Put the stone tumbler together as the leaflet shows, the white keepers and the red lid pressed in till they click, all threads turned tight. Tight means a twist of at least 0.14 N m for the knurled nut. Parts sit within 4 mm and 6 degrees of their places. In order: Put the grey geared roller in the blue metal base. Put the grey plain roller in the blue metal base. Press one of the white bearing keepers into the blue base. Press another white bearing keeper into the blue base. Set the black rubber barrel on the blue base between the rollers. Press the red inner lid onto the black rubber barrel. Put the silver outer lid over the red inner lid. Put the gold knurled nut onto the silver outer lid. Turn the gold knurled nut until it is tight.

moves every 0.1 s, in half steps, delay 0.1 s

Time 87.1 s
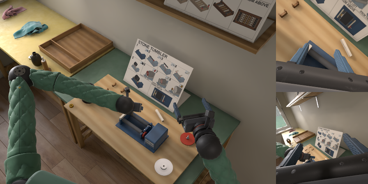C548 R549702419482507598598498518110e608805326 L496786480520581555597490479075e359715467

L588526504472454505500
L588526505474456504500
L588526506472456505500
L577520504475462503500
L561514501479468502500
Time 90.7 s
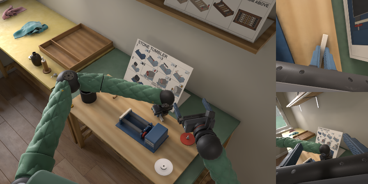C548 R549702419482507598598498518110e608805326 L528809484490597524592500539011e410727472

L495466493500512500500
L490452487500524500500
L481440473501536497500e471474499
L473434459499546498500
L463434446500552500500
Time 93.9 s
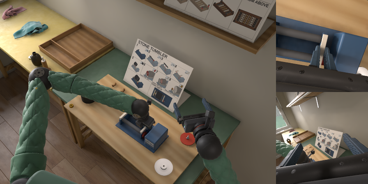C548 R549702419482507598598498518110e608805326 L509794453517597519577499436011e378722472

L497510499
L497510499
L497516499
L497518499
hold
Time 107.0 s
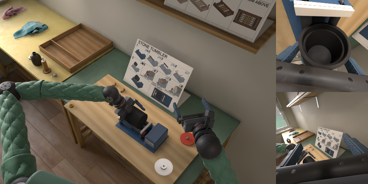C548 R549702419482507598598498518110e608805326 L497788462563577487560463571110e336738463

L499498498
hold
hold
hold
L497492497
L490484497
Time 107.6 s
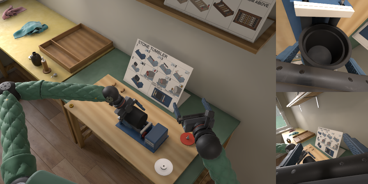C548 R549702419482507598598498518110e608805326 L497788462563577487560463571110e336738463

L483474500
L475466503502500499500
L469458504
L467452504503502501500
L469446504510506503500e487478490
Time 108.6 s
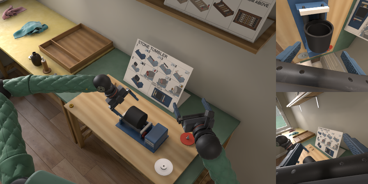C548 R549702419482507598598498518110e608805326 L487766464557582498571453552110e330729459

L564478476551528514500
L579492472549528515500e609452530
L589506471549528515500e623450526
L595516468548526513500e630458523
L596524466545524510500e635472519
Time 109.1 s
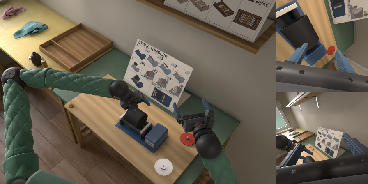C548 R549702419482507598598498518110e608805326 L505762459548585524586450507075e355715466

L596530466543524511500e637476514
L592536467539522510500e634482507
L592538467538522509500e634490500
L592544467540522510500e637498497
L588546471539522510500e632500490
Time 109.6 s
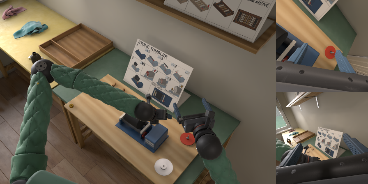C548 R549702419482507598598498518110e608805326 L533772450547576546588465468075e391707468

L587552469539522510500e628508487
L583554471538522508500e626516482
L573552473535520507500e614518478
L560542478531518507500e593518480
L542532485522512506500e569518485
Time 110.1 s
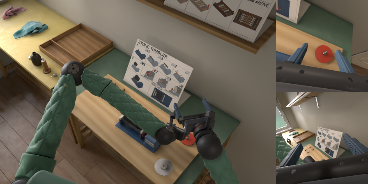C548 R549702419482507598598499518110e608805327 L557786443550561561581490443075e424706464

L524520490514508503500e544516491
L507508495
hold
L498496501500500500500
L499498498
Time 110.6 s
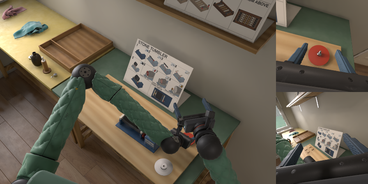C548 R549702419482507598598498518110e608805327 L563791441553556564577500436075e434708461

L499500498500500500460
L501506504500500500460
L506516509500500500460
L510530515
L514540518500500500474e520536503
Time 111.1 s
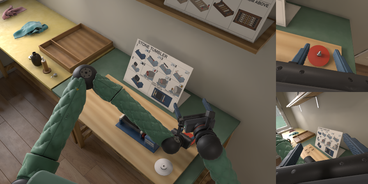C548 R549702419482507598598498518110e608805326 L564794442553556564577500436054e435710461

L510540515e519534503
L506532509e518530501
L501520502
L497512499
L497504499
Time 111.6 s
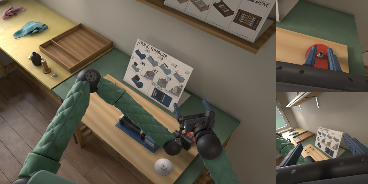C548 R549702419482507598598498518110e608805327 L567804445553556564577500436028e439716462

hold
hold
L497498499500500500472
hold
hold
hold
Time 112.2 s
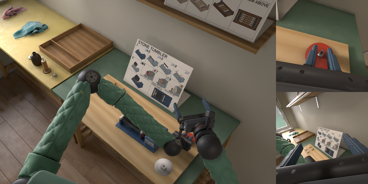C548 R549702419482507598598498518110e608805327 L567805445553556564577500436015e439717462

hold
hold
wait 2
Re508498482
Re527478455
Re539462437
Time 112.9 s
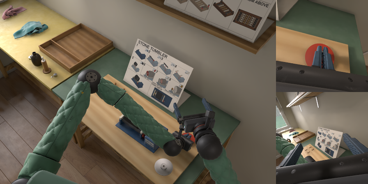C548 R549702419482507598598498518110e609804325 L567805445553556564577500436004e439717462

Re540458434
Re538454433
Re533454437
Re529452439
Re526452442
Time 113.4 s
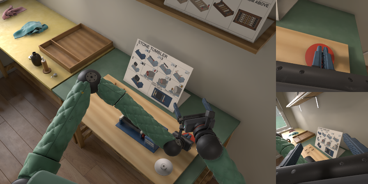C548 R549702419482507598598498518110e620790309 L567805445553556564577500436004e439717462

Re524448443
Re520448447
Re518450448
Re515452451
Re512450454
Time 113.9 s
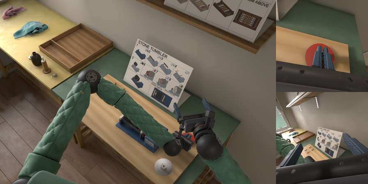C548 R549702419482507598598498518110e627774294 L567805445553556564577500436004e439717462

Re509450458
Re508454460
Re505454464
Re504456466
Re501460471
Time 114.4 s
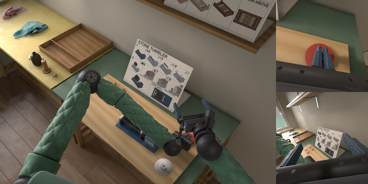C548 R549702419482507598598499518110e630759283 L567805445553556564577500436004e439717462

hold
hold
hold
L498490501
L496478501497498499500
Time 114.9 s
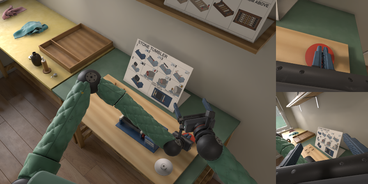C548 R549702419482507598598499518110e630754279 L567805445553556564577500436004e438717462

L494458500494496496500
L487440501487494494500e477480503
L479420506479490491500e456476509
L470408510474486489500e441478513
L457408515469484487500e427484516
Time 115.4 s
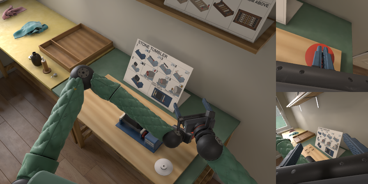C548 R549702419482507598598499518110e630754279 L564790446552561560581488442004e431711463

L448412521469484487500e419490518
L437416525469484487500e408492518
L428424529469484487500e401498516
L422430531469486487500e396506514
L416438534470486489500e392512511
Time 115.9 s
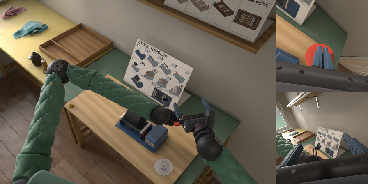C548 R549702419482507598598498518110e630754279 L548767452552570548585463462004e405706467

L409444537470484489500e388514506
R496498500 L409454537470484489500e389522503
R493506503499498498500 L405460538470486489500e388530500
R487520510497494497500 L402464541469486487500e386534494
R475538519493490494500 L403474539469484487500e390538490
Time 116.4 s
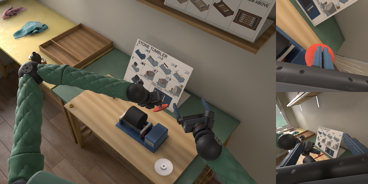C548 R548704420481508598598498519110e630754279 L523754462555576534583446488004e372710468

R467556524490486491465 L402482539469484487500e388542485
R459572532488484487500 L405492538470484489500e396544482
R454584536486480486500 L407498537467484487500e403550479
R450588537483478485500 L415510534467484487500e411552477
R450590537483478485500 L419520530467484487500e419550474
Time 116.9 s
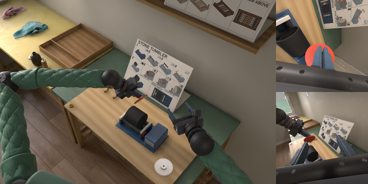C548 R538723428468521592593491535075e630757286 L497752473561577520575436519004e341720462

R452590536486478486500 L430530524469484487500e429548474
R453588534486478486500 L443538519469484487500
R455586533483480485500e492510559 L456552513467484487500
R453588534483480485500e490512562 L466562507469486487500
R456586535486478486500e487518564 L482568499474488489500
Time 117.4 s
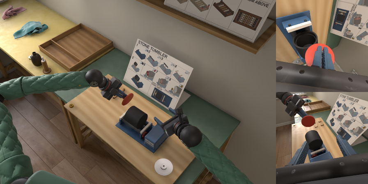C548 R525748439454539580582485555075e628760300 L481764479568573506561438549004e320733454

R455588533486478486500 L495572493477488492500
R459586532486480486500 L504570490485492495500
R460582529486480486500 L508564488492496497500
R467566524489484489500 L508550488
R473552519490488491500 L505538491
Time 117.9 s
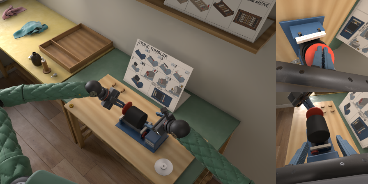C548 R513772448446555563567484572075e623766317 L480784478573569501553443563004e316742452

R487528510493492494500e487504533 L502522495
R492512501e495502515 L500512496
L499504496500500500500
R501498497500500500500
hold
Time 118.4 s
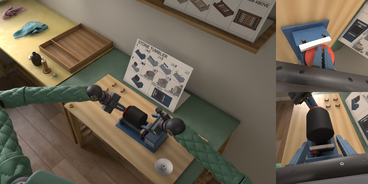C548 R510779450445559558563484576075e621767324 L480789477573569501553443563004e316745453

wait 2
L501496497
R500494496
L503496497
R500496496 Le514496507
R500496496
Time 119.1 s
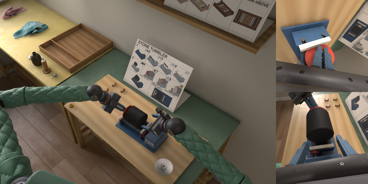C548 R510778450445560558563484576075e621767324 L481789477573569501553443563004e317745453

hold
L499496498
R499500498500500500465
R498506501
R495514504
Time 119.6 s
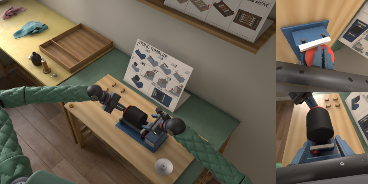C548 R510779450445560558563484576058e621767324 L481789477573569501553443563004e317744453

R488524507
R485530510 L501496497
R485530510 L503496497
R487528510 L506496493
R490518506 L509496490502502499500
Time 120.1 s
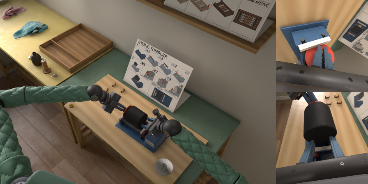C548 R506786453445560558563484576040e619771327 L481789477573569501553443563004e317744453

R491508504 L511496489
R493500503 L513496488
R496498501 L513496488
L511496489
L509496490
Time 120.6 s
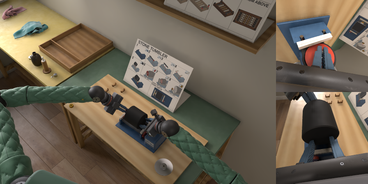C548 R505789455445560558563484576040e618773329 L484789474573568501553442562004e319744455

L507496491
hold
hold
hold
L504498494
L507498491
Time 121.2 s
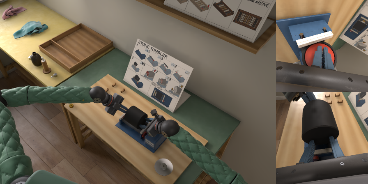C548 R505789455445560558563484576040e618773329 L485789474573568501553442562004e320744455

L511496489
L512496487
L517498484
R496498500 L519498482
L516498485
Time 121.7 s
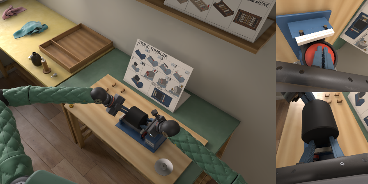C548 R506789454445560558563484576040e618772328 L487789472573569501553442562004e321743456

L514498486
L511498489
L506498493
L503498497
L501498497
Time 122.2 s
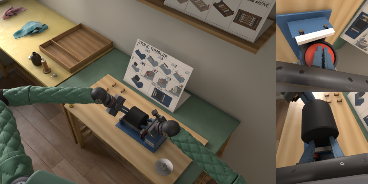C548 R506789454445560558564484576040e618772328 L487789472573569501553443562004e322744456

hold
hold
hold
L504498494500502500518
hold
hold
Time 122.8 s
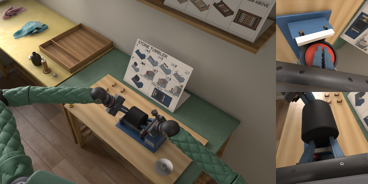C548 R505789454445560558564484576040e618772329 L487789472573568500553443562004e321744456

L501498497
hold
hold
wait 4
R502494495 L494494500e503494501
R507488491500502500500e504496494 L486490503502500499500
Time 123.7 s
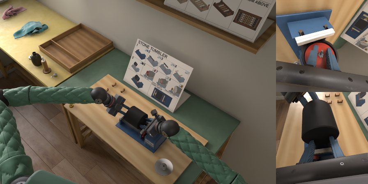C548 R505789455445560558563484576040e618773329 L487789472573568500554443562022e322744456

R518480480501506502500e508490482 L478478504505502502500
R529472471501512502500 L472464505510504504500
R546470460500520504500 L473446502518510508500
R559466455500526504535 L477432496528516510540
R574468449500530504500 L490422480538524513540
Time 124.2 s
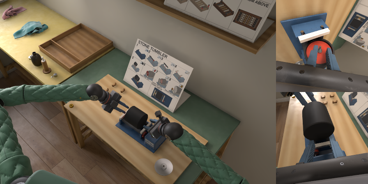C548 R511783449449559563570486570040e621770321 L481782474571570503558440555022e317740453

R579472445499532507500e522488416 L507426463545528516540
R586476442499532507500e522484405 L525438445549528519527
R590476440500530504500e516488405 L537454431548526517500
R593478441500528504500e512488402 L548472420545526516500
R591480442498526505500e509486404 L552486415543526515500
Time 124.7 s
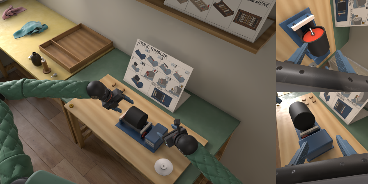C548 R534776434467557575588490546075e628766295 L484765462562577517576436511075e324730456

R593480441498526505500e505484401 L557500412541524516500
R588482441500526504500e500484403 L557510412538522515500
R592480439500528504500e497482400 L560520409538522513500
R590480440500526504500 L558526414535520512500
R586482442499526503500 L555534417533520513500e636474523
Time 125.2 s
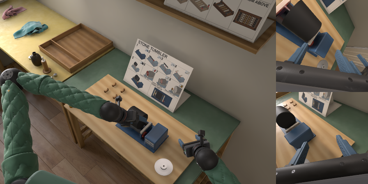C548 R560771418484557581598496522075e629760265 L500766439556575534582452470075e352716465

R582482446499524503500 L553538418532518511500e642476516
R568482454500522504500 L552542421532518511500e648478510
R552486464499518503500 L550550422530520511500e653484501
R532490477498512501500 L547556425530520511500e656492491
R513492490 L543558431532518511500e654500486
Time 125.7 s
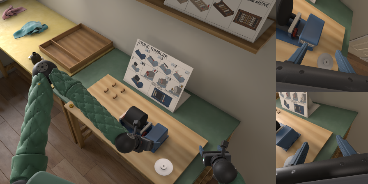C548 R581768405500557582600499501075e626756244 L516778416555569546579475443075e392709469

R503496497500502500500 L537556438530516510500e640508483
L531550449523514508500e618510476
L520536464517510506500
L510520477510506504500
L502510488505504502500
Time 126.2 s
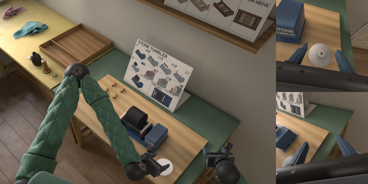C548 R584767403502557582600500498075e625755242 L527792401557562555571498429075e427709464

hold
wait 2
R497496499
hold
R496496501
R494496502 L496498501
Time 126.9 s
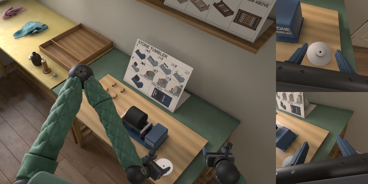C548 R584767403502557582600500498075e625755242 L527794400557561555569500428075e430709463

R494496500
hold
hold
L501506502500500500477
L507516506
